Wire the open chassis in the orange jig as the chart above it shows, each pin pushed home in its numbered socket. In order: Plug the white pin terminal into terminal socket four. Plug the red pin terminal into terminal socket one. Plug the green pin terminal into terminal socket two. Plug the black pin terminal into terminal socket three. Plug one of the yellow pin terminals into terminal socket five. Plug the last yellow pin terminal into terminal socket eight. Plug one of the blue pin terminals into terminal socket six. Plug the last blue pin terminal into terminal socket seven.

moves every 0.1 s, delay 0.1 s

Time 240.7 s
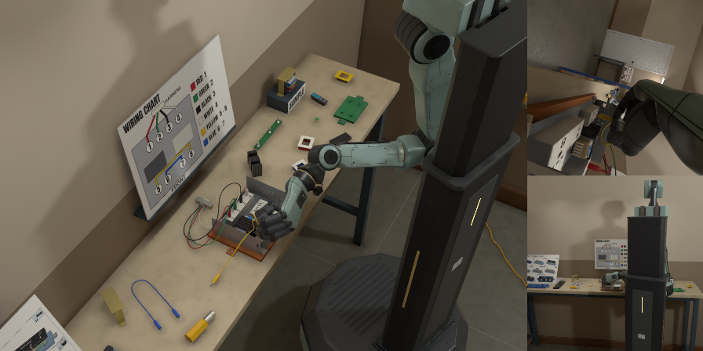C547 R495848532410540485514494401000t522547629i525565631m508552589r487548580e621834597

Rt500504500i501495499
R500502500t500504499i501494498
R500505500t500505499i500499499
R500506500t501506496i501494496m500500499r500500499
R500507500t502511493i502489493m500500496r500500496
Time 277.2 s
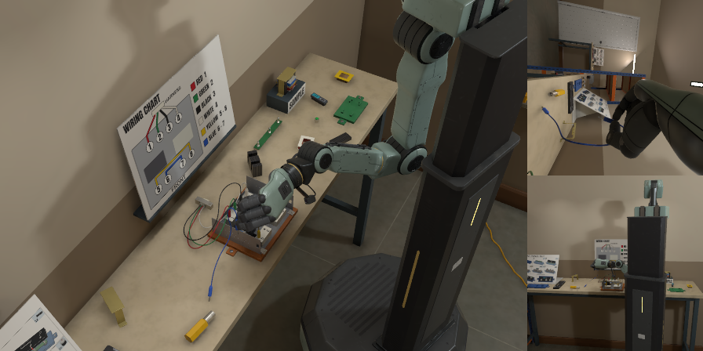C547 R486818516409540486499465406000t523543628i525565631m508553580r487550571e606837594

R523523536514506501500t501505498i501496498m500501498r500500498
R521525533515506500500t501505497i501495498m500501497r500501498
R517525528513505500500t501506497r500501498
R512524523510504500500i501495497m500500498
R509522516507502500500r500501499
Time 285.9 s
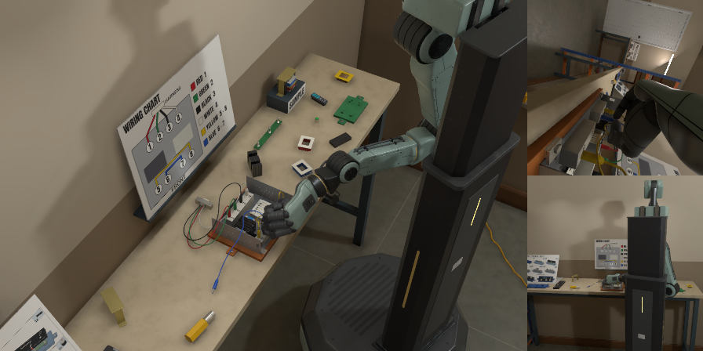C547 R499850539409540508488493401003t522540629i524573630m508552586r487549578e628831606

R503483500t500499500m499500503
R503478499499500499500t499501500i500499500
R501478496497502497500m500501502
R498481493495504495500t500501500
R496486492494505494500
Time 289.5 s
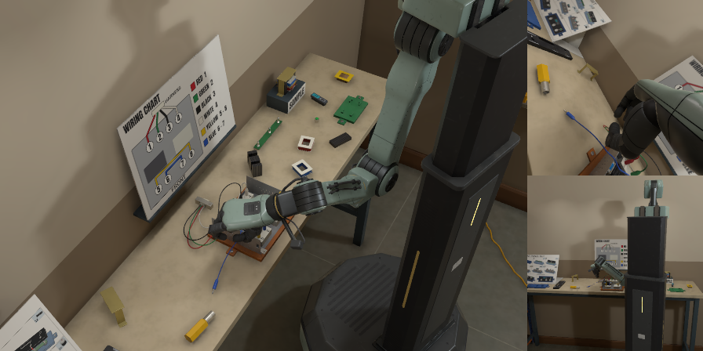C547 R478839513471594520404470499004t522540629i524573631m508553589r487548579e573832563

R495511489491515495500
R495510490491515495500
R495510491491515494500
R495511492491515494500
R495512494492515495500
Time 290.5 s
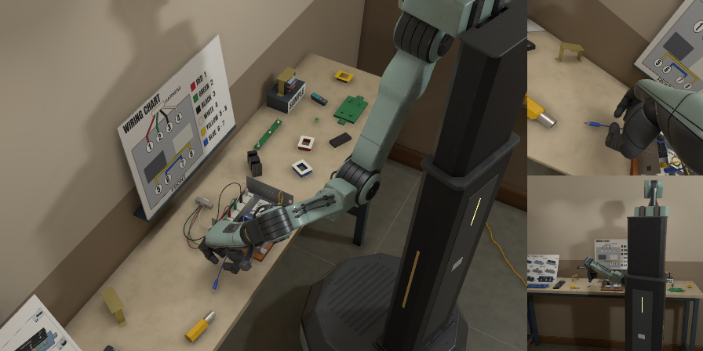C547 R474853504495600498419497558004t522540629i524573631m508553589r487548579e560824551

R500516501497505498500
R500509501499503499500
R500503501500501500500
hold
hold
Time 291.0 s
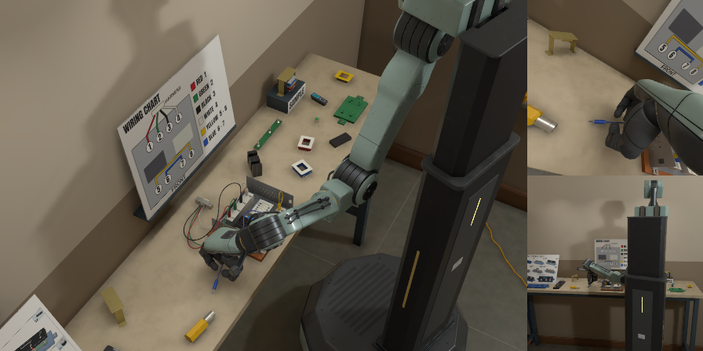C547 R474858504496600495423500564004t522540629i524573631m508553589r487548579e560824551

hold
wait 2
R498501497499493500500t500497500i500503500
R496503495499487500500
R494503495499485501500
R494502494499485501500
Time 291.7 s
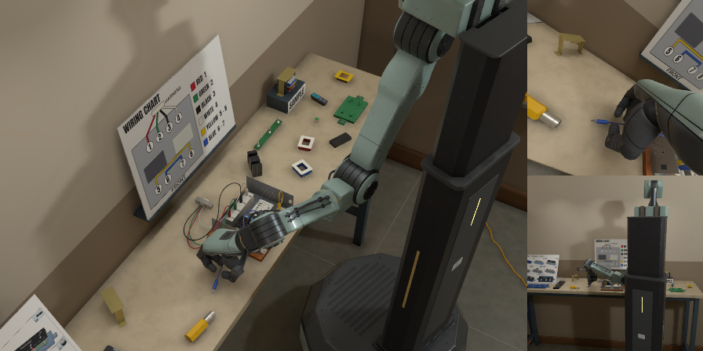C547 R472859503497600494415501553008t522537629i524575631m508553590r487548579e561825553

R495502494499485501500
R495503495499486501500
R497506499499491500500
R500509502499497500500
R502510503
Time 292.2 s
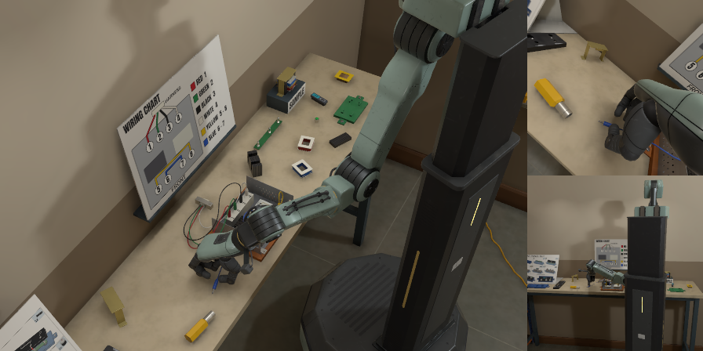C547 R470862501498600492405501532009t522537629i524576631m508553590r487548579e562827557

R502508503
R501505502
R500504502
hold
hold
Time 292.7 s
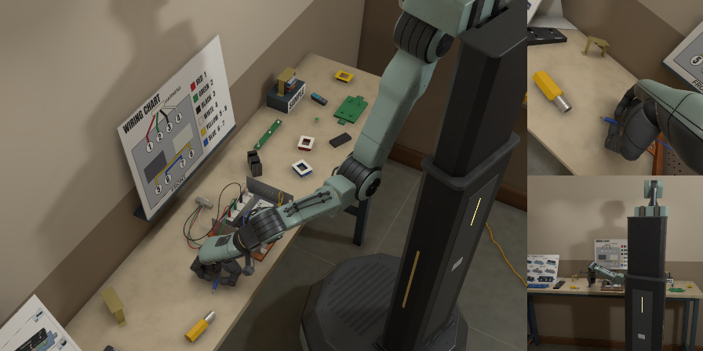C547 R471865502498600492405500533009t522537629i524576631m508553590r487548579e563828558

R500500500
hold
Rt500503500i500498500
Rt500506500i500494500
hold
Ri501494500
Ri501494500
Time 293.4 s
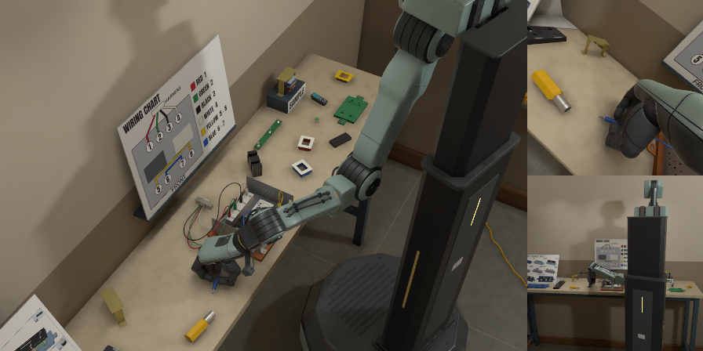C547 R470865502498600492405500533001t522542629i524571631m508553590r487548579e563828558

Rt500502500i501494500
Rt500503499i501494499
Rt500504499i500496499
Rt500501499i500498499
Rt500503498i500496498m500500499r500500499
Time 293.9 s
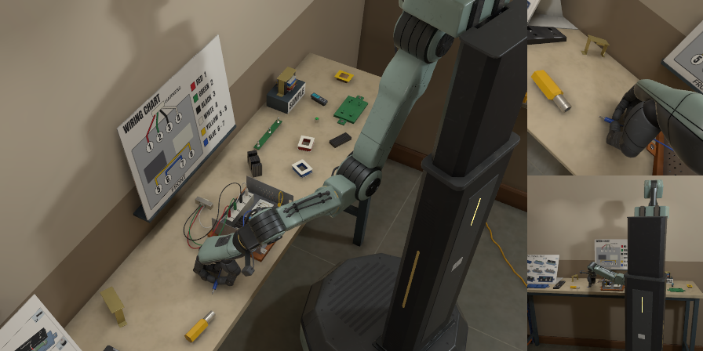C547 R470865502498600492405500533000t522544629i525565632m508553590r487548579e563828558

Rt501505497i501494496m500500496r500500496
Rt501506497
Rt501507497i501493496m500500496r500500496
Rm500500496r500500497
Rm500500496r500500497
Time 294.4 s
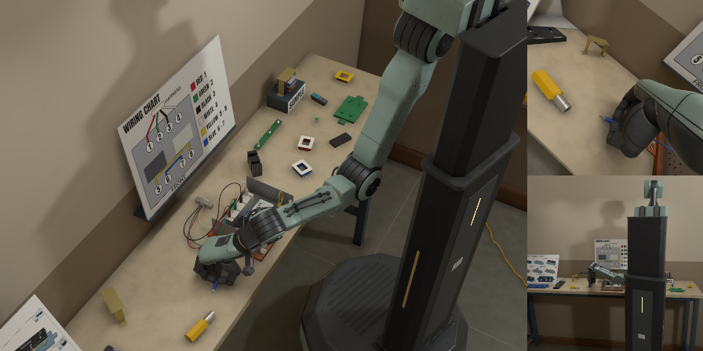C547 R470865502498600492405500533000t522543629i525565631m508553584r487548574e563828558

Rm500500496r500500497
Rm500500496r500501497
hold
Rm500500497r500501497
Rt501505497i501495497
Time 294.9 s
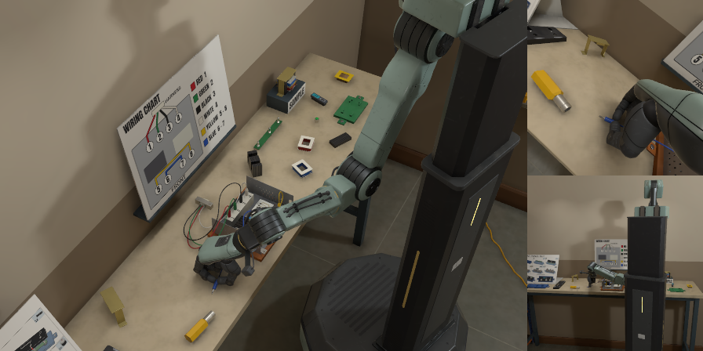C547 R470865502498600492405500533000t522543629i525565631m508553579r487549571e563828558

Rt500502499i500498499m500500501r500499500
Rt500499500i500501500r500499502
hold
Rt500498500i500501500
Rt500497500i499505500m500500503r500500503
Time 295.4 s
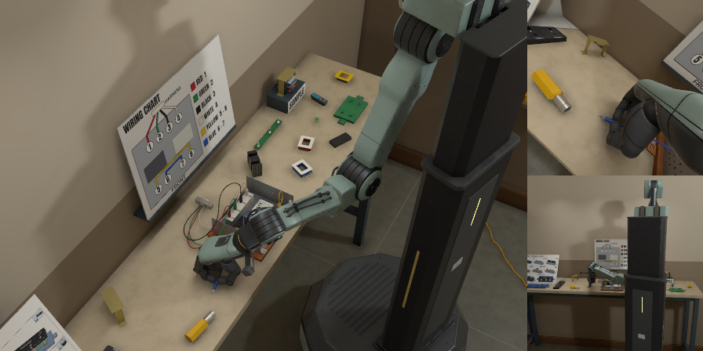C547 R470865502498600492405500533000t522542629i525566631m508553580r487548571e563828558

Rt500494500i499508500r500500505
Rt500496499i499507499r500500506
Rm500500503r500500505
Rt500501500r500500504
Rm500500503
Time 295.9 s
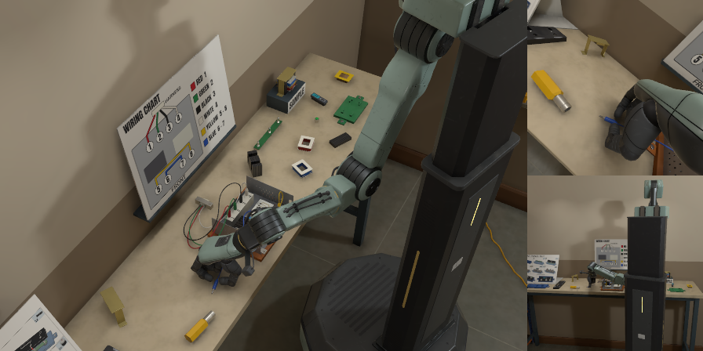C547 R470865502498600492405500533007t522537628i524574630m508553584r487548578e563828558

Rm500500503
hold
R501501501497501501500m500500503
R501502502494502502500
R501501503m500500502
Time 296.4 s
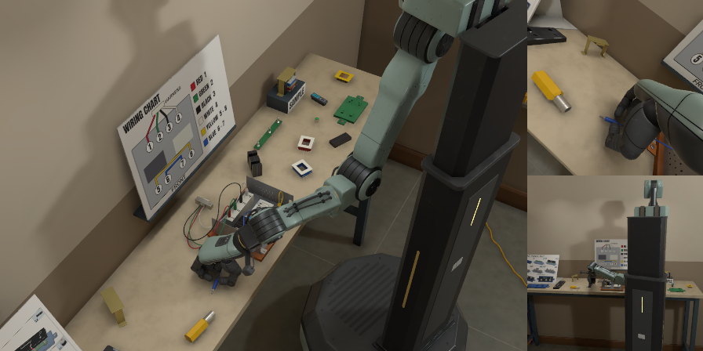C547 R471866502497599489406500534005t522539629i524574630m508553588r487548579e565829560

hold
Rm500500501
hold
hold
hold
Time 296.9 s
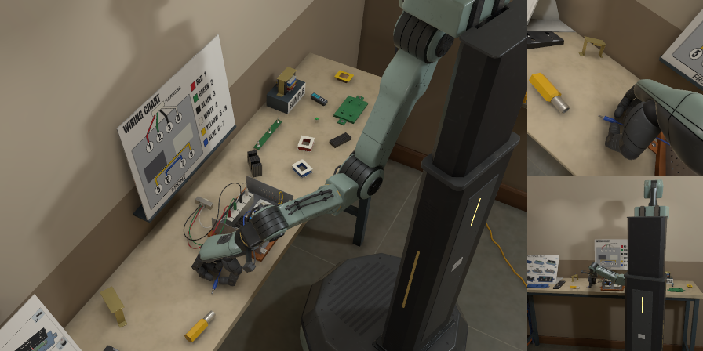C547 R471866502496599487406500534005t522539629i524574630m508552589r487548579e565829560

Rt500503500i500497500
Rt500505500i500495500
hold
Rt500504500i501495500
Rt500503500i501495500
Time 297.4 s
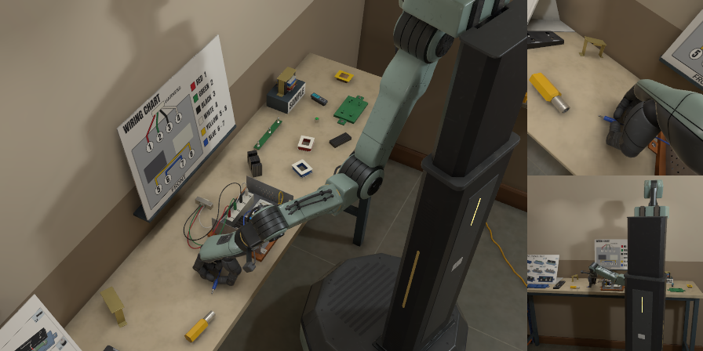C547 R471866502496599487406500534000t522544629i525568631m508553589r487548579e565829560

R500500500t500503500i501495500
Rt500504500i500495500
Rt500501499i500499499
Rt501503497i501497497m500500498r500500498
Rt501505496i501495496m500500496r500500496
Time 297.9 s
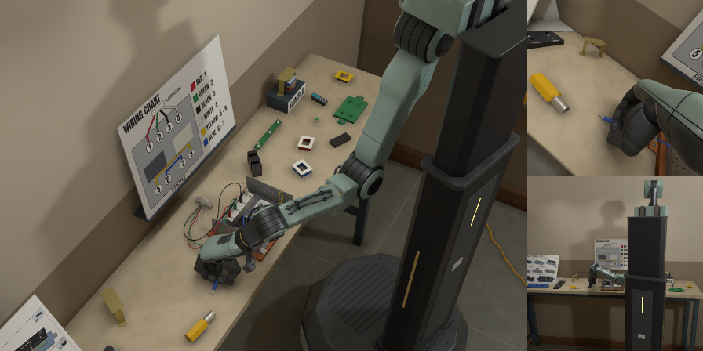C547 R471866502496599487406500534000t522545629i525566631m508553589r487548579e565829560

hold
Rt501506497i501494497m500500496r500500496
Rm500500496r500500497
Rm500500496r500500497
Rm500500496r500501497
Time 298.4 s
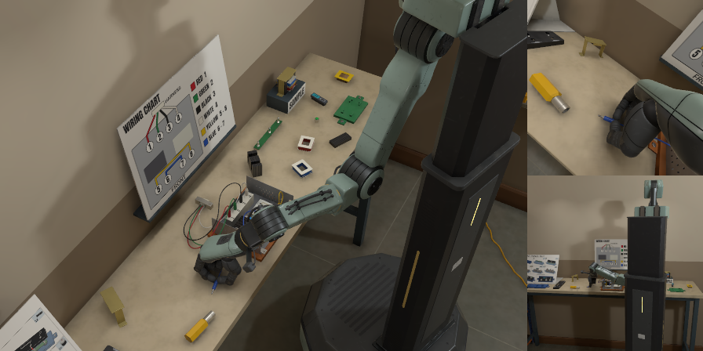C547 R471866502496599487406500534000t522545629i525566631m508553582r487548573e565829560

hold
Rm500500496r500501497
R500496500
R500490500m500501497r500501497
R501482501501500500500
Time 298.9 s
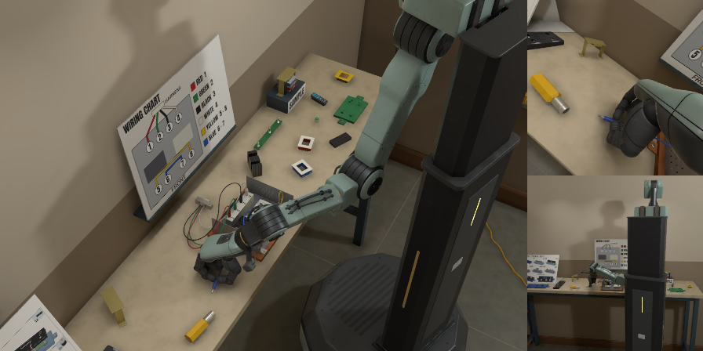C547 R471864502496599487406500534000t522545629i525566631m508553577r487550569e565829560

R503475503503499500500
R506472507508497500500m500501499r499502499
R509473512513497500500
R512474516516496500500
R514475518518496500500
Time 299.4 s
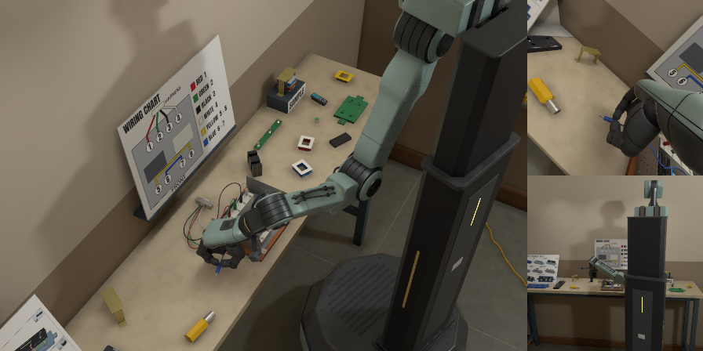C547 R475848509495600507404493528000t522545629i525566631m508555576r486552567e564828557

R515475520519496500500
R517474520519496499500
R518473522519497499500
R519472524519497500500
R520475526519496499500
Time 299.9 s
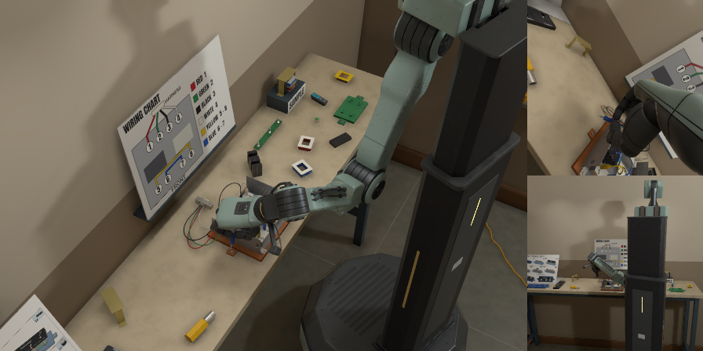C547 R484835521494593537403486519000t522545629i525566631m508555576r486552567e566828555

R521480526520496499500
R521487527520497499500
R521494526519497498500
R520500526519497498500
R520504525520497498500
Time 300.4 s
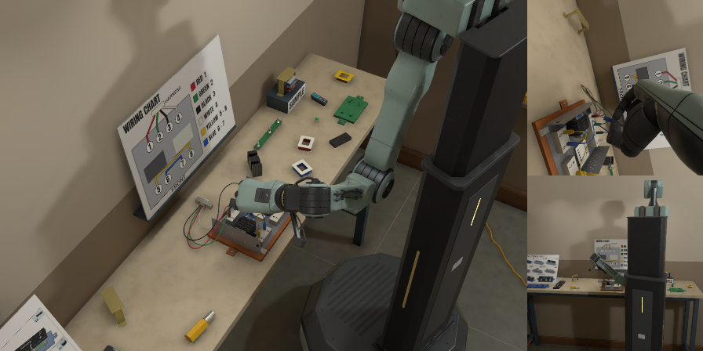C547 R495828537492575566402484506000t522545629i525566631m508555576r486552567e574831559

R520507524520498497500
R519509522519498497500
R517511519517498498500
R515513517515498498500
R511516513511498498500
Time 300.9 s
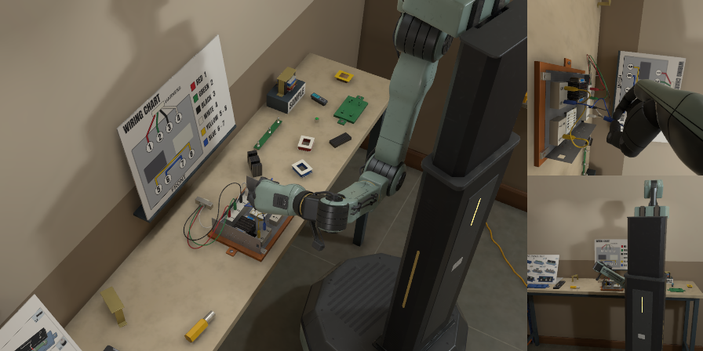C547 R506833550491548587401488496000t522545629i525566631m508555576r486552567e584836570

R507518508507499499500
R504514504504500500500
R501507502
hold
R500500500
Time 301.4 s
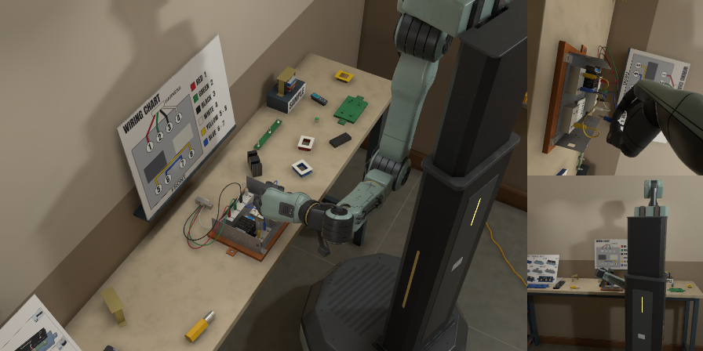C547 R507837552491543590401489495000t522545629i525566631m508555576r486552567e586837574

hold
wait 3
R501508500501499499500
R502515500502499498500
R502518500502499497500
R501518500502499498500
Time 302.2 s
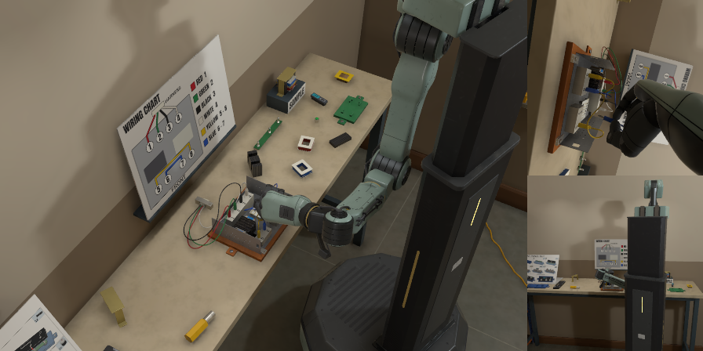C547 R508841552491542590401491494000t522545629i525566631m508555576r486552567e587837575

R500515500
R500511500
R500507500
R500506500
R500506500
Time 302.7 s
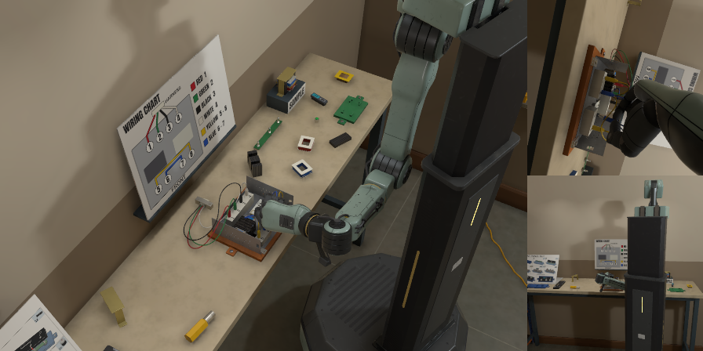C547 R508848552491540591401492493000t522545629i525566631m508555576r486552567e588837576

R500505500
R500503500
hold
hold
hold
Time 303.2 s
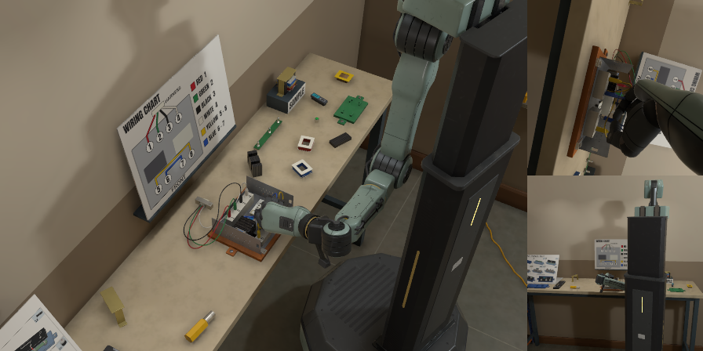C547 R508850552491541591401492493000t522545629i525566631m508555576r486552567e588837576

hold
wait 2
R499502499t501509495i501491495
R498503498t501510495
R499505498i502490495
R499506499
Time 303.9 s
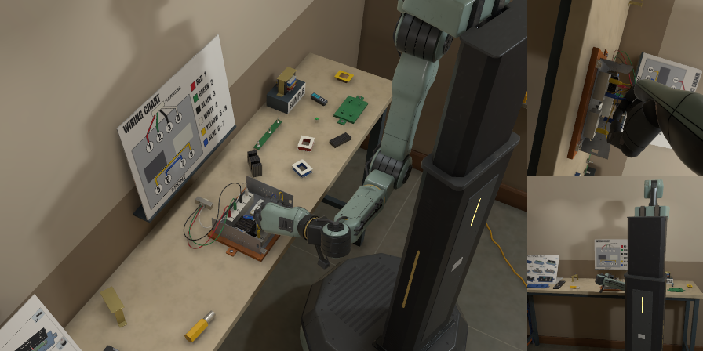C547 R507850551491541591401492493000t521545629i525566631m508555576r486552567e588837576

hold
Rt502510495
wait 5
R500501500t502509496i502491495m500499501r500499501
R500500500t502504497i501497497m500499506r501498505
R500499500t501499499i500503499m500498509r501497509
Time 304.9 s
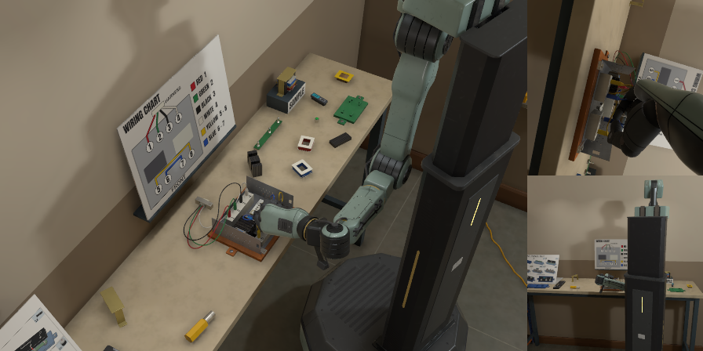C547 R507851551491541591401492493000t521545629i525566631m508554577r486551569e587837575

Rt501497500i499505500m500500507r500500508
R500499500500500500500t500496500i499505500m500500507r500499507
R501498501i499504500m500501504r500499505
R501497501500501500500t500499500i500503500
R500496501i500501500m499500502
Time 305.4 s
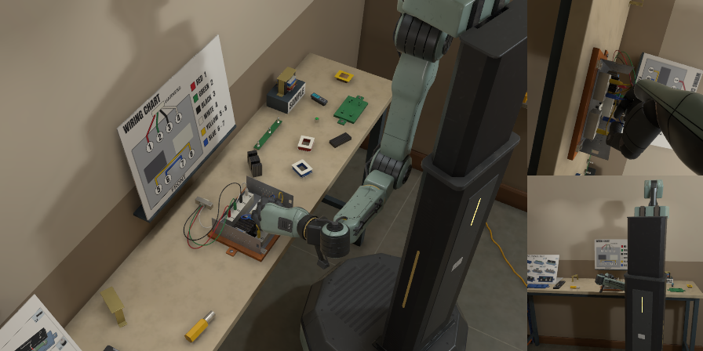C547 R507850551491541591401492494002t522541628i524572630m508553587r487549580e587837576

R500495501i500499500
R500495502
Rm500499501
hold
hold
Rt500503500i500497500
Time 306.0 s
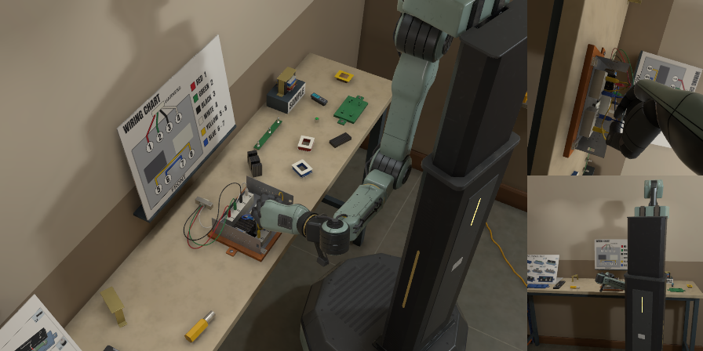C547 R507848552491541591400492494001t522542628i524571631m508552589r487548580e587837576

Rt500504500i501495500
Rt500504500
Rt500504500i501495500
Rt500503500i500495500
Rt500503500i500495500
R500501500t500504500i500495499
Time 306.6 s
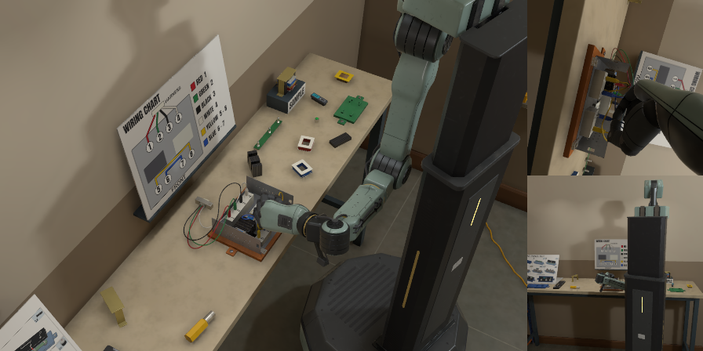C547 R507848552491541591400492494000t522547629i525564631m508552589r487548580e587837575

R501503500i501495499
R501505500t500502499i500499499
R500506500t501506496i501493496m500500499r500500498
R500507500t502509495i502490494m500500496r500500496
R500508501t502506497i501493496
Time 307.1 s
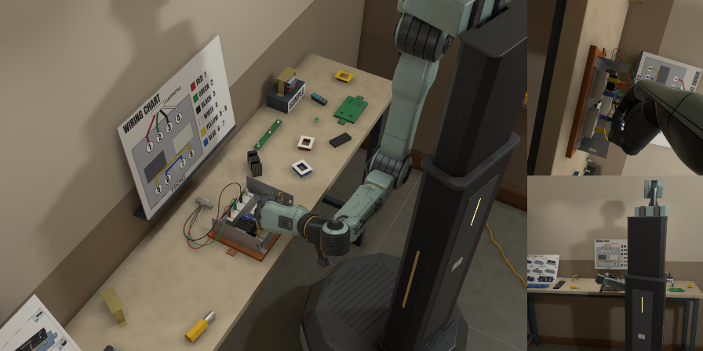C547 R507849552491541591401492494000t521548629i525563631m508552589r487549579e587837576

R500509501t502504498i501495498m500500496r500500497
R500511501r500501498
R500509501
R500510501
hold
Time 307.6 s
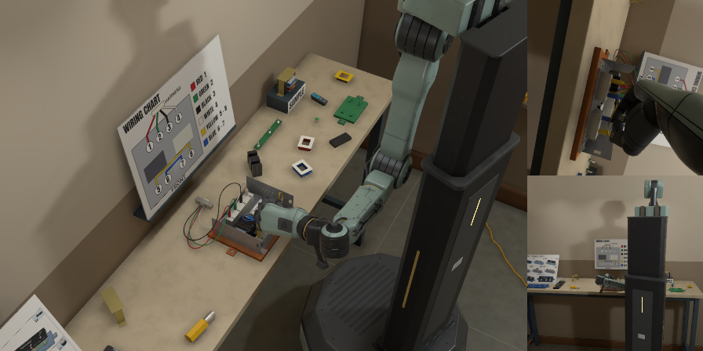C547 R507851552491542590401491495000t518549628i525563631m508552584r487549575e587837576

R501508501501500499500t506505499i501494497
hold
Rt507506498i502492496m500501498r500500499
hold
R501506501501500499500i502493496
R500502501t506500499i500499497m500500502r500499502
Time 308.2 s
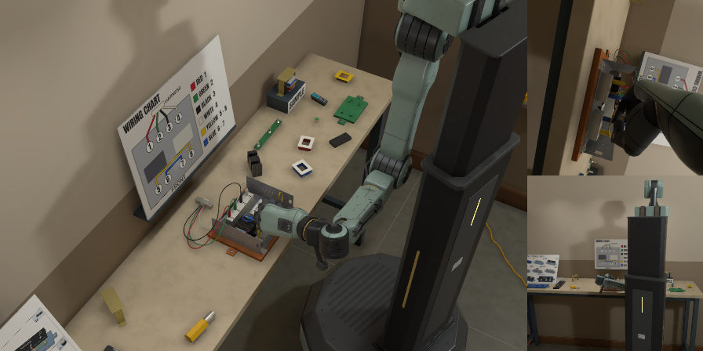C547 R507852552492542590401491495000t516549628i526564631m508553582r487549574e587837575

R500500500501500500500t505494501i499506499m500499506r500499505
Rt504492501i498509500m500500507r500499506
R501498499t504492501i498509501m500500505r500500504
R500493499i498507500
R500487498t501498500
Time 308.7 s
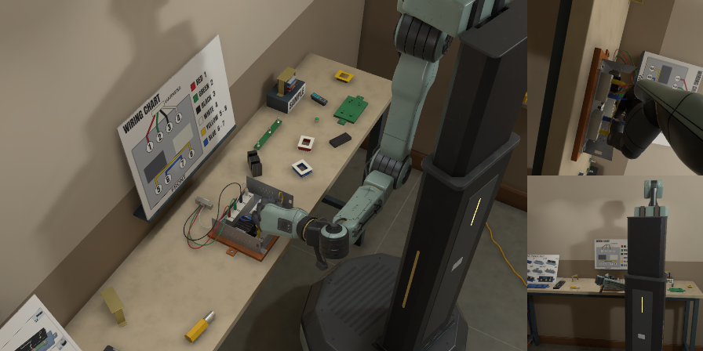C547 R507851551492542590401491495003t522540629i524573631m508553589r487548580e587837575

R500480497i499500500
R500476495498498499500i500498500
R500475492496496497500t500501500
R499477491494493496500
R497482493492490495500
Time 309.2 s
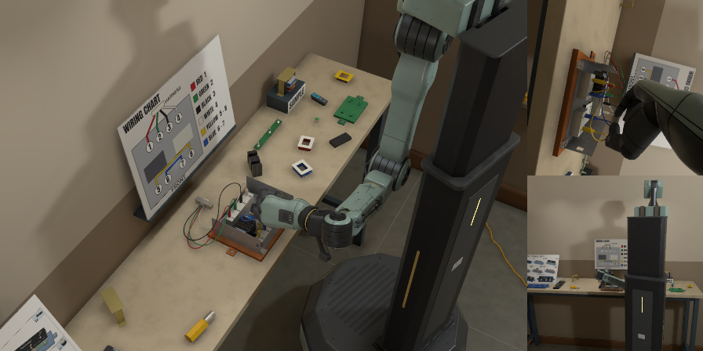C547 R507838548488548587401494489004t522540629i524573631m508553590r487549580e586836573

R496484495491489495500
R496484496490488495500
R496483495489487495500
R495482495489488495500
R495483496490488495500
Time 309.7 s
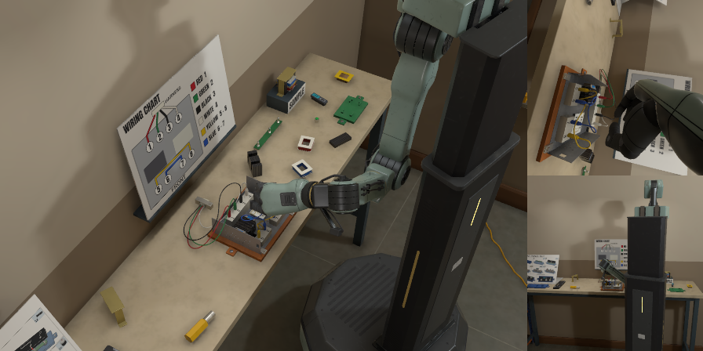C547 R504829544475565571406499467004t522540629i524573631m508553590r487549580e586837575

R496486497490488495500
R497488497491489495500
R498489498492491496500
R498490498493492498500
R499492498495494499500
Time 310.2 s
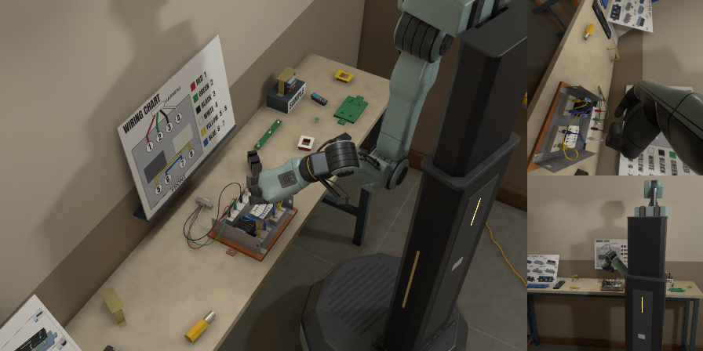C547 R502824542468577555413500450004t522540629i524573631m508553590r487549580e584837575

R500495499497496499500
R500498500
hold
hold
hold
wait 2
